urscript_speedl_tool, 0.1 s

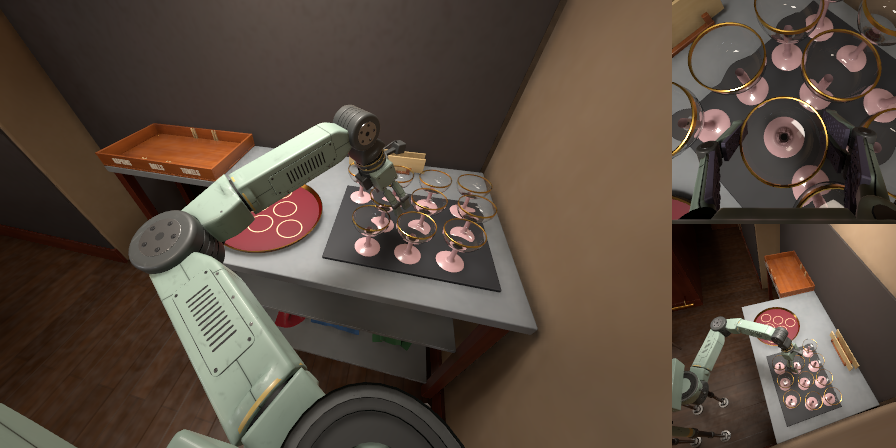R 142 402 522, 43 87 25, 50 0 -86, 90. Camera 508, 0 69 72, 100 0 0

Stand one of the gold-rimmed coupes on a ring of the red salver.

speedl(in_tool([0.042, -0.005, -0.092, 0.00, 0.00, 0.00]), a=5)
rq_move(72)
